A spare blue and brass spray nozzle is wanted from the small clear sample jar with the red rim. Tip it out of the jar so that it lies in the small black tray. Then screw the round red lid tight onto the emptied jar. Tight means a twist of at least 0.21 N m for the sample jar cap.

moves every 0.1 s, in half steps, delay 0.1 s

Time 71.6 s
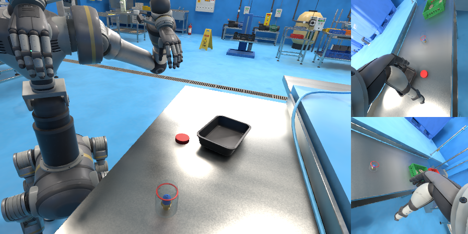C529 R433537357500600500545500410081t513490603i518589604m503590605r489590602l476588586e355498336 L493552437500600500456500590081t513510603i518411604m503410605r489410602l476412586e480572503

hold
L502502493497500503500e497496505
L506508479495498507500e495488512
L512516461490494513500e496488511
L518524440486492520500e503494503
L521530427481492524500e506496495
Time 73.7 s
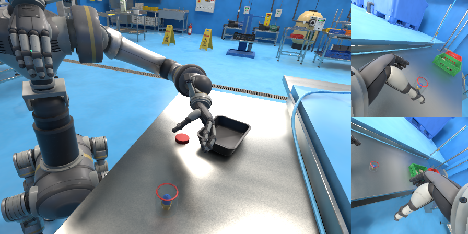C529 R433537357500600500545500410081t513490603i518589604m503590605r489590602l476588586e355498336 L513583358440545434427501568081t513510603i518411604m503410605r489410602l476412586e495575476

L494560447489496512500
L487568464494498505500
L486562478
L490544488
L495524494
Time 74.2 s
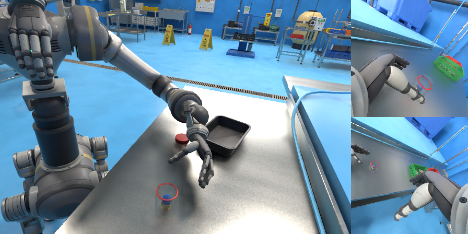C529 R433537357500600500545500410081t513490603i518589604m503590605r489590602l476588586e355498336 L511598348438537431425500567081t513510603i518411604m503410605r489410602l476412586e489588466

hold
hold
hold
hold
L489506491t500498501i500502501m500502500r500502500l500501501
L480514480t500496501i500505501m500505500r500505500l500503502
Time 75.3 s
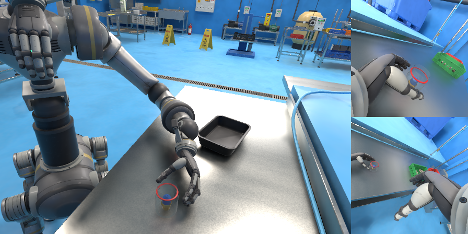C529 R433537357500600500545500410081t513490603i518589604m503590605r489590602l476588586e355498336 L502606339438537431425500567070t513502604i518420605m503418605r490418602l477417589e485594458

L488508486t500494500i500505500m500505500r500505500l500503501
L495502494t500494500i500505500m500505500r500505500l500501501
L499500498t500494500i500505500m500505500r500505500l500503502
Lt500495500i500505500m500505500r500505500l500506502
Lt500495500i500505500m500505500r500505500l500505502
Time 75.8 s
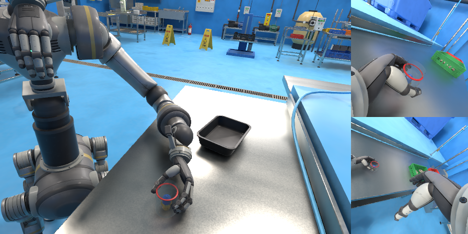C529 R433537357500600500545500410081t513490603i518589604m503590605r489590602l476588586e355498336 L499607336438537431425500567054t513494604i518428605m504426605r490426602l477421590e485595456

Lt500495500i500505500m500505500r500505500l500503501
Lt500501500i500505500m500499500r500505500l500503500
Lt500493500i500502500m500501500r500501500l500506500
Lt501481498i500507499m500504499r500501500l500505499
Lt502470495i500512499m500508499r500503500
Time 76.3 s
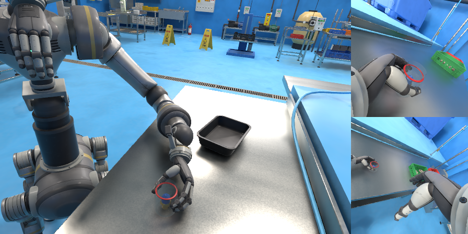C529 R433537357500600500544500410081t513490603i518589604m503590605r489590602l476588586e355498336 L499607336438537431425500567050t513492605i518432605m504429605r490430602l477431592e485595456

Lt501471494i500514498
Lt501471493i500516497m500510498l500501500
Li499517497l500502500
L500498500
L500488500502500499500
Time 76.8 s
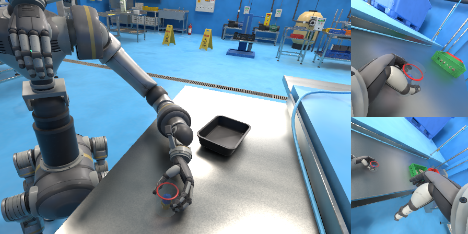C529 R433537357500600500545500410081t513490603i518589604m503590605r489590602l476588586e355498336 L499607336438537431425500566046t514489605i517432605m503429605r489430602l477434591e485595457

L501472502502500496500
L506452508505500490500
L513442518508500488500
L528452539511500482500
L543468560514500480500
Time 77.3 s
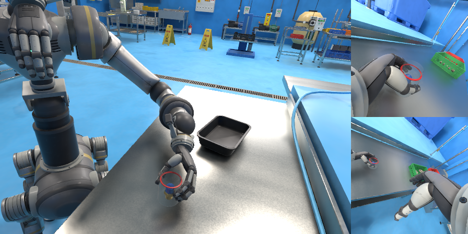C529 R433537357500600500545500410081t513490603i518589604m503590605r489590602l476588586e355498336 L503596341443548433425503566045t514489604i517432605m503430605r489430602l477434591e491587461

L555480574515500477500t499472493r501505499e533432564
L560488583515502474500
L561490584516502476500
L561490584516500476500l500502500
L561492584518500474500
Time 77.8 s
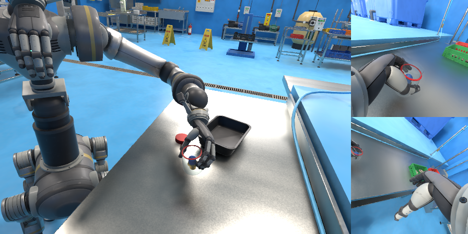C529 R433537357500600500545500410081t513490603i518589604m503590605r489590602l476588586e355498336 L518593361455567441427510568045t513489604i517432605m503430605r489430602l477434591e497566480

L560492583518500474500e500438552
L562490582515500474500e483482548
L561492584515502474500
L563494586516500476500
L561498584518500474500
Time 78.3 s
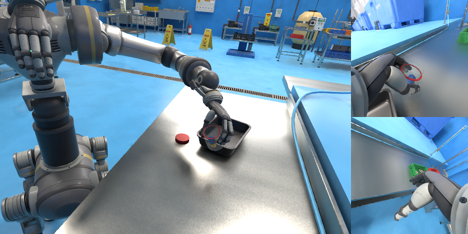C529 R433537357500600500545500410081t513490603i518589604m503590605r489590602l476588586e355498336 L535591385473584453431517570045t513489604i517432605m503430605r489430602l477435591e493561492

L562502582518500474500
L560506583516500476500
L561508584516500476500
L560508583518500474500t498472493i501516498m501508499
L557506580516500476500e484504519
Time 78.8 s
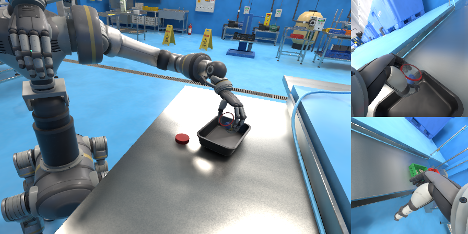C529 R433537357500600500545500410081t513490603i518589604m503590605r489590602l476588586e355498336 L553593409495595468435521573045t513489604i517432605m503430605r489430602l477435591e487566498

L554506572515500477500e489500515
L541506554511500482500e492500509
L524504535507500489500
L511502517503500495500
hold
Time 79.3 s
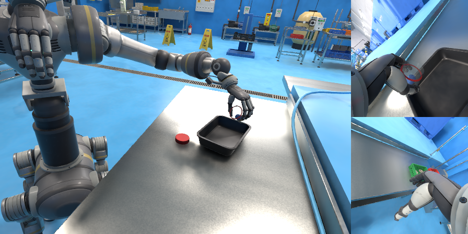C529 R433537358500600500545500410081t513490603i518589604m503590605r489590602l476588586e355498336 L564594425510597478439524576045t512489604i518433605m504430605r490430602l477434591e485566500

hold
hold
hold
hold
L499500498503500495500
L497502497507500489500t500471493i499515498
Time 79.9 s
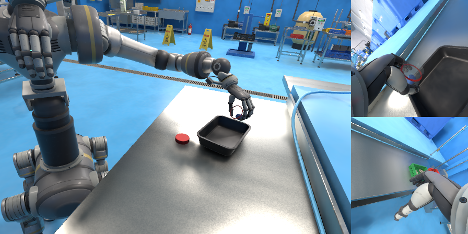C529 R433537357500600500545500410081t513490603i518589604m503590605r489590602l476588586e355498336 L564595425511597479439524576045t512489604i518433605m504430605r490430602l477434591e485566501

L496506495511500482500
L494510492517500477500
L494512492519498473500
L492510491519498470500
L492512491519500470500
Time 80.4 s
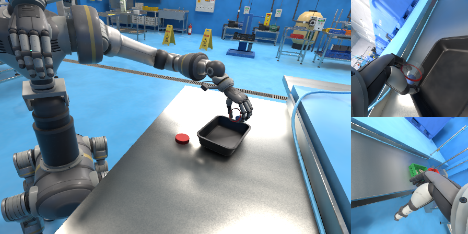C529 R433537357500600500545500410081t513490603i518589604m503590605r489590602l476588586e355498336 L564597424531595493443525579045t512489604i518433605m504430605r490430602l477434591e484567502

L494512492519500470500
L494514492519498470500
L494514492519500470500
L492514494521500469500t501472493m499508499e492520497
L492512494521500469500e492522494
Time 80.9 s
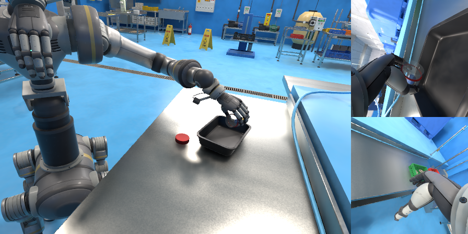C529 R433537357500600500544500410081t513490603i518589604m503590605r489590602l476588586e355498336 L562600422559580512451524584045t513489604i518433605m504430605r490430602l477434591e482572501

L492508494519500470500e489526493
L490506495519500470500e488528492
L490504495521500469500e488526492
L492502494521500469500e489524491
L491498492519500470500e489524491
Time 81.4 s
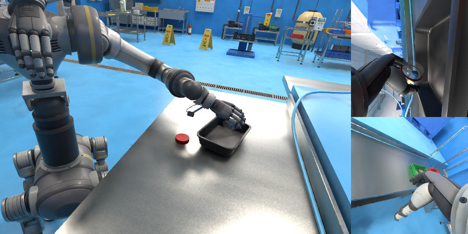C529 R433537357500600500545500410081t513490603i518589604m503590605r489590602l476588586e355498336 L561601421577559524457521588045t513489604i518433605m503430605r490430602l477435591e479579499

L489498493519500470500e489524491
L490498495519500470500
L492498494518500474500
L493496495513500481500
L495498497508500488500
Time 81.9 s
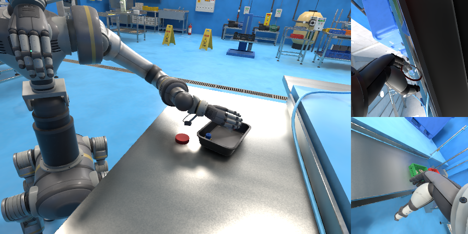C529 R433537357500600500544500410081t513490603i518589604m503590605r489590602l476588586e355498336 L558600419589532532461516591045t513489604i518433605m503430605r490430602l477435591e476584497

L497500500505500493500
L500500500
hold
hold
L501498502497500505500t500473494i500514498m501508499l500501500
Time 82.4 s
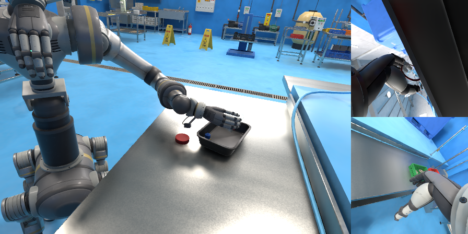C529 R433537357500600500545500410081t513490603i518589604m503590605r489590602l476588586e355498336 L558599419590527533462515591045t513489604i518433605m503430605r490430602l477435591e476585496

L504498502493500511500t499476495i500513498m501507499
L507494505489500518500t499478496i500512498m500506499r501504500
L508492506484500524500t499480496i499511498
L510490505479500528500i499510498m500505499
L511490507479500531500t499481497i500510499
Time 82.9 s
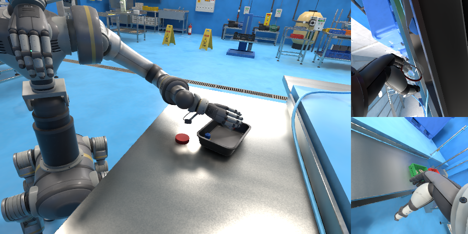C529 R433537357500600500545500410081t513490603i518589604m503590605r489590602l476588586e355498336 L559599420585544529460518590045t513490604i517433605m503430605r490430602l477435591e478581498

L511490507481500530500i500509499r500503500
L508488506481500530500t499482497e515466511
L508488506479500531500e515466511
L508488506479500531500
L510490505479500531500
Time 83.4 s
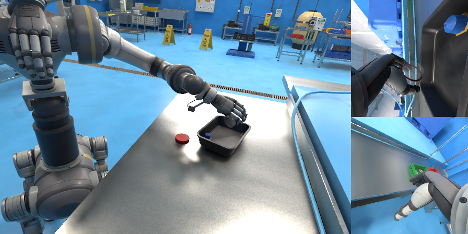C529 R433537357500600500544500410081t513490603i518589604m503590605r489590602l476588586e355498336 L561597421568571518453523585046t513490604i517433605m504430605r490430602l477435591e481572501

L508488503479500531500t499483497
L499490496478496527500
L490494482475494524500
L477498467473490521500
L468500456472486516500
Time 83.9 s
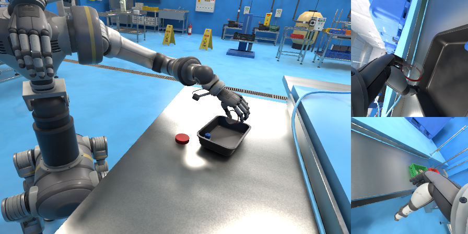C529 R433537357500600500545500410081t513490603i518589604m503590605r489590602l476588586e355498336 L560595419547588501444529578046t513490604i517433605m504430605r490430602l477435591e483572500

L462500449470484515500
L459502446470484515500
L459502446470484515500
L457502447472484513500
L457502447472484513500e484546463
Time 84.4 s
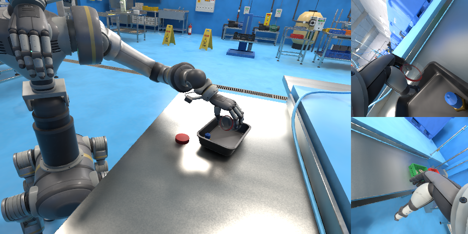C529 R433537357500600500545500410081t513490603i518589604m503590605r489590602l476588586e355498336 L549595403535592481429539558046t513490604i517433605m504430605r490430602l477435591e480584492

L459504446470484515500e482550457
L459504446470484515500e477554451
L459504446470484515500e472558448
L459502446469482513500e468556444
L457504447470482515500
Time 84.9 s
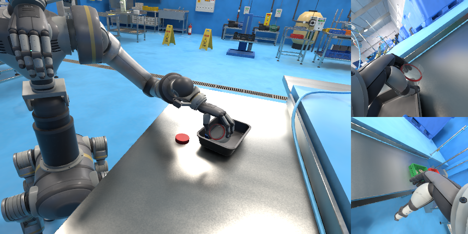C529 R433537357500600500544500410081t513490603i518589604m503590605r489590602l476588586e355498336 L537596388527588461416542534046t513490604i517433605m504430605r490430602l477435591e473599478

L457504447472484513500
L456506445472484513500
L458506444469484513500
L459506446469484513500
L457506447470484515500
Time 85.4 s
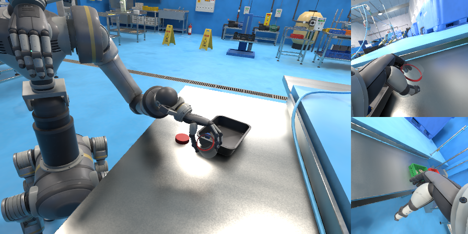C529 R433537357500600500545500410081t513490603i518589604m503590605r489590602l476588586e355498336 L526597371525577441407536508046t513490604i517433605m504430605r490430602l477435591e459612459

L456506445470484515500
L456508445472482513500e441520440
L456508445472482513500e461510457
L459508446470484515500e473504468
L459508446470484515500e478502468
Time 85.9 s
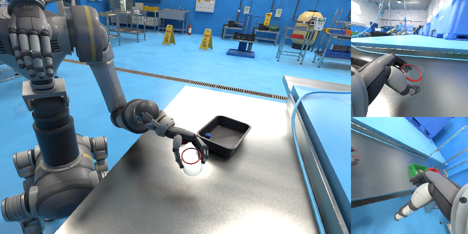C529 R433537357500600500545500410081t513490603i518589604m503590605r489590602l476588586e355498336 L514599356526561425404522484046t513490604i517433605m504430605r490430602l477435591e446617445

L456508445472484513500e481502469
L459510448472484513500e485500470
L467514458476488512500e490500479
L475522471484492509500e497498490
L487528485491494505500e510498505
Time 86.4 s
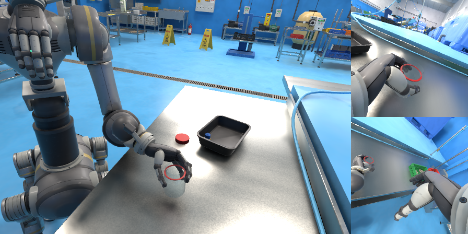C529 R433537357500600500545500410081t513490603i518589604m503590605r489590602l476588586e355498336 L503601342531545416406504468046t513490604i517433605m504430605r490430602l477435591e442617438

L496530493e523498515
L500526497e524498516
L500516500e517498514
L500506503e509498508
hold
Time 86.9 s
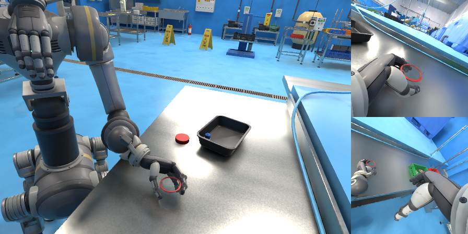C529 R433537357500600500545500410081t513490603i518589604m503590605r489590602l476588586e355498336 L502607340532543415406502466046t513490604i517433605m504430605r490430602l477435591e447616441

L500502500500500500500
hold
R502502499 Lt500487499i500506500m500503500r500502500
R506506495502500496500 Lt500496500i500502500m500501500r500501500l500500501
R515516490507500489500 Lt500501500i500499500m500499500r500499500l500499500
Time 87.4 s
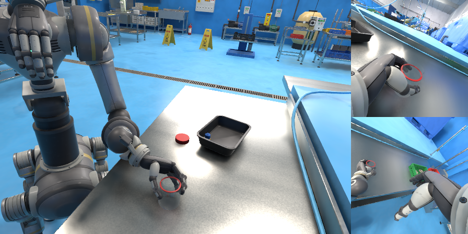C529 R434538357501600501545500410081t513490603i518589604m503590605r489590602l476588586e355499336 L502607340532543415406502466047t513491604i517432605m504430605r489430602l477434592e447617441

R527530482510498481500
R536538475513498476500 Li500499500m500499500r500499500l500499499
R542544472517498470500 Lt500501500i500499500m500499500r500498500l500498500
R545550470517496467500 Lt500503500i500497500m500497500r500497500l500497500
R545552470517496467500 L498494507t499507500i500494500m500494500r500494500l500492500
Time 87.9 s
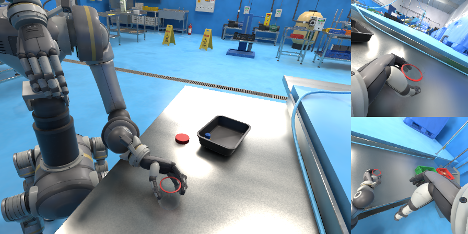C529 R444547352522597513546501411081t513490603i518589604m503590605r489590602l476588586e352513329 L502608340532543415406502466051t513493604i517430605m504429605r489428602l477432591e447617441

R545550470520498468500 L495486515501498502500t500509500i500491500m500491500r500491500l500490499
R546550471520498468500 L489476530507496505500t500510500i500489500m500489500r500489500l500490498
R548552470517498467500 L485468544509494508500t500510500i500489500m500489500r500490500l500492497
R548552470517496467500 L489466554513490512500t500509499m500491500l499491496e509498511
R548552470517496467500 L494470558517488514500i500494499r500495500l499493496e521494506
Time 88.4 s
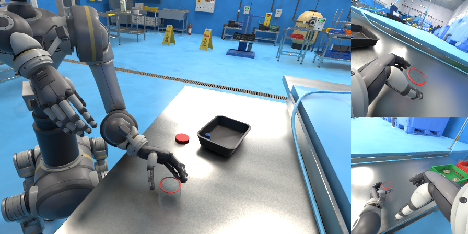C529 R458561344549582530549502413081t513490603i518589604m503590605r489590602l476588586e349534325 L500602349533549419407500462080t513507604i518415605m503414606r489414602l477418589e447617444

R548552470517498467500 L504480557520486517500e515496495
R548552470520498468500 L510488558522484520500e510496487
R548552470520498468500 L511492556524484519500
R548552470517498467500 L514494556524482519500
R548554470517498467500 L517494557525482520500
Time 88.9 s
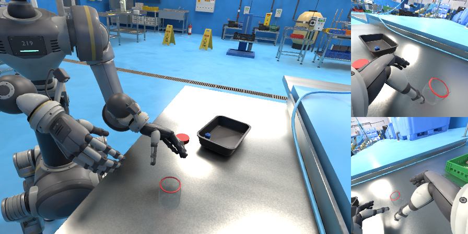C529 R472575336569557544553502415081t513490603i518589604m503590605r489590602l476588586e351556328 L501598365533569436415493448081t513510603i518412605m503410606r489410602l477415587e450615441

R548554473517498470500 L517494557525484520500
R544560481515498474500 L517496557524482519500e498496470
R541566489510498478500 L517498557524482519500e452502438
R534572500507500486500 L515502555525484520500e426500419
R528570508 L515508558525482520500e434490420
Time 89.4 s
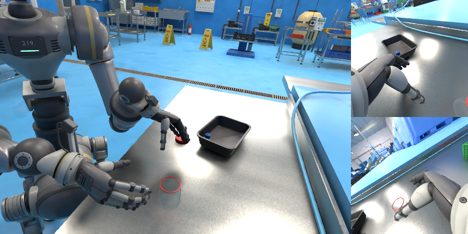C529 R484591331579532552555500416081t513490603i518589604m503590605r489590602l476588586e360572336 L505598382526587459426491433081t513510603i518412605m503410606r489410602l477415587e443615428

R520554512 L518510561525482520500e453484432
R512538508 L518512561525482520500e473482444
R505518503 L517512559524482519500e487482454
L515512558524484519500e497484463
L515512555524484519500e505484472
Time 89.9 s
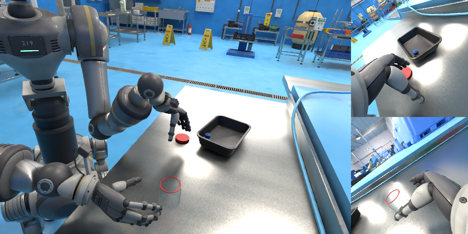C529 R488602333580531552555500416081t513490603i518589604m503590605r489590602l476588586e364577340 L509601400512598484440494420081t513510603i518412605m503410606r489410602l477415587e437610413

L514510551523486517500e512486480
L511508538516490513500e511490488
L508506525511492507500e508496494
L505502512505496503500
hold
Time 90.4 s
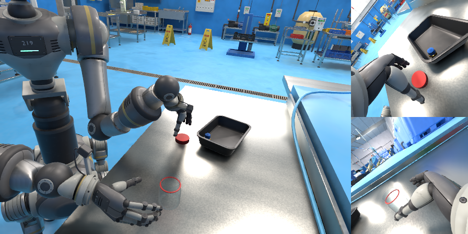C529 R488602333580531552554500416081t513490603i518589604m503590605r489590602l476588586e364577340 L512603411500600500449500414081t513510603i518412605m503410606r489410602l477415587e439608409

hold
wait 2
Lr500502500
Li501499500r500518501l500502501
Li502499500m501500500r501545489l502529503
Li502499500m502500500r502552463l505549487
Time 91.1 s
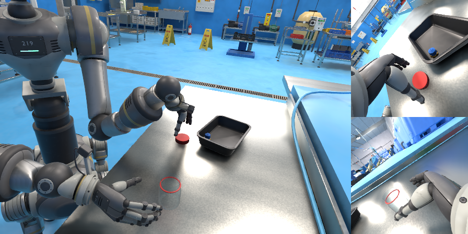C529 R488602333580531552554500416081t513490603i518589604m503590605r489590602l476588586e364577340 L512603411500600500449500414081t513511603i518412605m503410606r489422603l477418589e439608410

Lr502534455l505545464
Lr501511470l501521462
Ll501504478
Lr500500498l500498493
R501502502t500502501i500498501m500498500r500498500l500499501 L500502500t500499501i500501501m500502500r500499496l501500497
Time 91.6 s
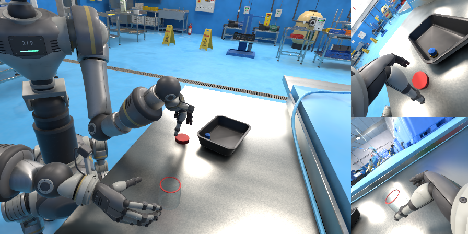C529 R488602333580531552554500416081t513490603i518589604m503590605r489590602l476588586e364577340 L512603411500600500449500414081t513511603i520411604m505410606r491467559l482468552e439608410

R511508507t500505501i500495501m500495500r500495500l500497502 L500510500t500495501i500504501m500505500
R523514515t500504501m500495500r500495500 L501520502t500494501i500505501e496510517
R535520523t500504500i500495500m500495500r500495500l500497502 L503532503i500503500m500504500r500500499l500500499e496516529
R543524526t500506500i500495500m500495500r500495500l500496502 L503540503t500497501i500500499m500504500e494518534
R545522528i500495500m500495500r500495500 L501538502i501498499m500504500e496516529
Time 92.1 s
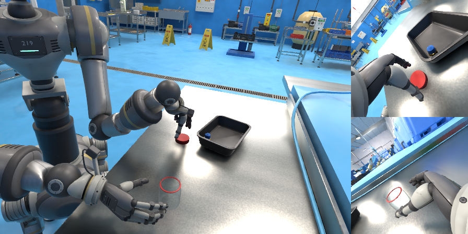C529 R494605337580531552555500416075t513495604i518582605m503583605r490583602l476584588e372579345 L512609411500600500449500414075t513505604i519420607m505416605r491466556l482467550e438610415

R539518524t500506500i500495500m500495500r500495500l500497501 L501530502i501497498m500504500e495512522
R526512518t500506500i500495500m500495500r500495500l500497501 L500516500i501497498m500505500e499508514
R513506510t500506500i500495500m500495500r500495500l500499501 Lt500498499i500495498m500505499e503504510
R505502503t500506500i500495500m500495500r500495500l500497501 L500500500i500492498m500505500
Rt500505500i500495500m500495500r500495500l501494502 Lt500497499m500505500
